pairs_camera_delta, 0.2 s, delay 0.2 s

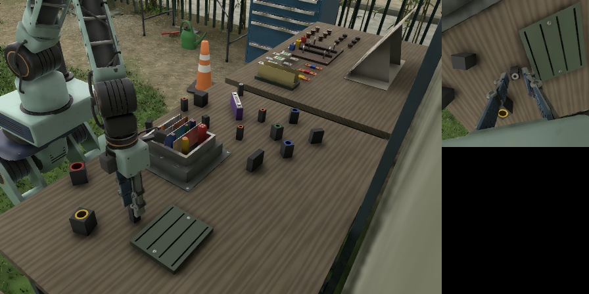R -208 131 804, -4 80 60, 74 43 -52, 35. Base. Camera 660, 5 -80 -60

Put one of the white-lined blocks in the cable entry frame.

position x=+0 y=+1 z=+1 rotation rx=+0.0 ry=+0.1 rz=+0.0 grip=-35 | base forward=+0 left=+0 turn_left=+0.0
